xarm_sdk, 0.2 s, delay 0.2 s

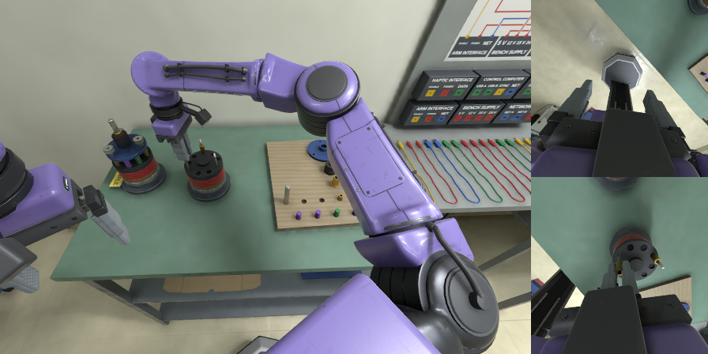R 612 -123 171, 0 0 -100, 74 -68 0, 13. L 349 85 307, 0 0 -100, 0 -100 0, 94. Base. Head -34 49. Camera 115 -44 592, 55 -37 -75, -57 -83 0
right.set_servo_cartesian([612.4, -123.3, 171.1, -180.0, 0.2, 47.5])
right.set_gripper_position(117)
left.set_servo_cartesian([349.0, 84.9, 306.5, 180.0, 0.0, 0.0])
left.set_gripper_position(850)
base.move(0.0, 0.0, 0.0)
head.move(-34.4, 48.6)

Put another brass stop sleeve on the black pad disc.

right.set_servo_cartesian([612.4, -123.3, 136.0, -180.0, 0.1, 47.6])
right.set_gripper_position(62)
left.set_servo_cartesian([349.1, 84.8, 306.5, 180.0, 0.0, 0.0])
base.move(0.1, 0.0, 0.0)
